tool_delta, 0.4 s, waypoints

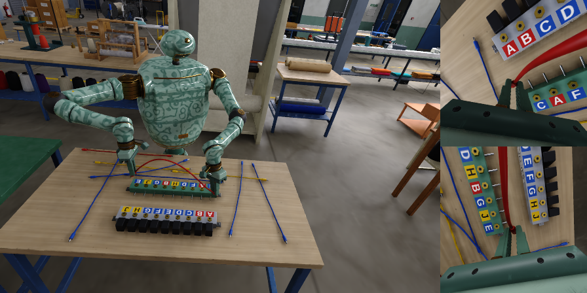R -326 705 794, 12 98 -15, 1 -15 -99, 11. L 46 770 767, 13 97 -19, -71 22 67, 12. Base. Camera 870, 5 56 83, 100 -9 0

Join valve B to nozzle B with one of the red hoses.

R585458538500544522489 L588477493498537464489 B500500500
